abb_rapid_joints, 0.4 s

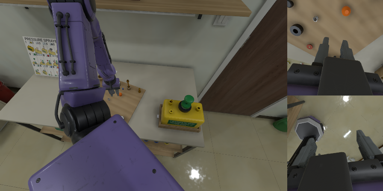R joints 153 6 -54 79 48 -96 -26, 416 -569 465, 0 0 -100, 0 -100 0, 94. L joints 150 34 -46 124 11 -14 -4, 252 508 115, -1 -1 -100, 80 -60 0, 29. Torso joints 822. Base. Head 48 56. Camera 98 53 746, 37 42 -83, 74 -67 0
T_ROB_R: MoveAbsJ [152.6,5.9,-53.9,79.0,47.9,-96.1,-26.1], vmax, fine, tool0;
T_ROB_R: g_MoveTo 94.0;
T_ROB_L: MoveAbsJ [149.6,33.8,-45.8,124.0,10.5,-14.2,-4.4], vmax, fine, tool0;
T_ROB_L: g_MoveTo 29.4;
Set_torso [822.1];
Set_base [0.0,0.0,0.0];
Set_head [48.1,56.0];

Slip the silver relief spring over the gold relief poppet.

T_ROB_R: MoveAbsJ [152.5,6.1,-53.8,78.9,47.9,-96.0,-26.1], vmax, fine, tool0;
T_ROB_L: MoveAbsJ [146.9,46.8,-50.3,114.2,11.4,-12.7,-4.8], vmax, fine, tool0;
Set_base [0.3,0.0,0.0];
